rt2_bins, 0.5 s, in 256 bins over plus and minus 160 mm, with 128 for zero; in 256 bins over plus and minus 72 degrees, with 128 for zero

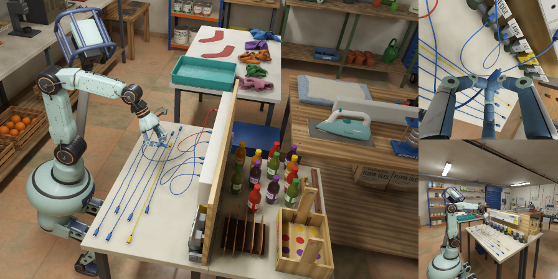R 449 -32 204, 54 -14 -83, 18 -94 28, 0, tips 0 -9 133, 4 3 130, -8 7 134. Base. Camera 792 -1214 1165, -9 79 -60, 98 17 8

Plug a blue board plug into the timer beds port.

0 224 163 144 126 126 149 238 128 128 128 128 128 128 128 128 128 128 128 128
